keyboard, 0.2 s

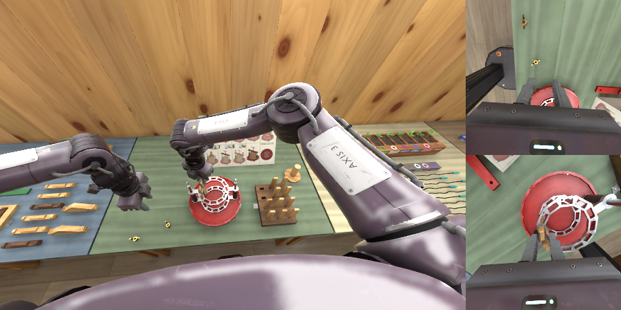R -133 591 328, 0 100 0, 89 0 -45, 21. L -313 555 215, 0 100 1, -7 -1 100, 34. Base. Camera 775, 0 79 62, 100 0 0

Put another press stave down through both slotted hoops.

R> d24 r28 s6 e5
